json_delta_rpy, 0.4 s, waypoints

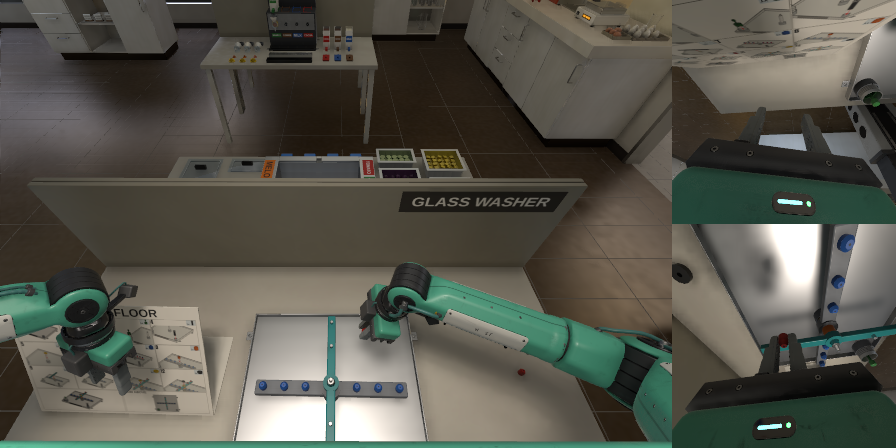R 428 -66 163, 0 34 -94, -100 -1 0, 14. L 297 423 241, -33 10 -94, -31 -95 1, 53. Base. Head 0 48. Camera 132 2 867, 67 0 -74, 0 -100 0

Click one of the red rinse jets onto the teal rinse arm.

{"right": {"position": {"x": -17.1, "y": 67.8, "z": -15.4}, "rotation": {"roll": 0.1, "pitch": 0.0, "yaw": 0.3}, "grip": 0.00}, "left": {"position": {"x": 0.9, "y": 7.6, "z": -1.8}, "rotation": {"roll": 0.2, "pitch": -0.1, "yaw": -0.1}}, "base": {"forward": 0.3, "left": -0.4, "turn_left": 0.0}, "head": {"pan": 0.2, "tilt": 0.6}}
